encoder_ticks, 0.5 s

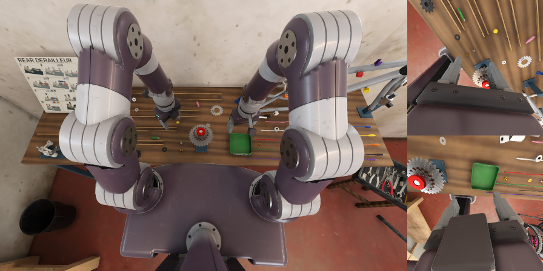R joints -11 19 27 119 3 16 -10, 351 -131 996, -1 1 -100, 30 -95 -1, 82. L joints -6 20 28 116 -2 17 -120, 366 162 991, 0 1 -100, 79 -61 -1, 60. Torso joints 810. Base. Camera 2 4 1663, 41 2 -91, 5 -100 0
1927,2261,2351,3400,2081,2229,1936,82,1985,2274,2363,3365,2023,2238,684,60,810,0,0,2048

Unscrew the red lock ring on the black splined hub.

2062,2262,2392,3430,2065,2160,1758,79,1751,2338,2371,3305,2048,2223,230,55,810,0,0,2048
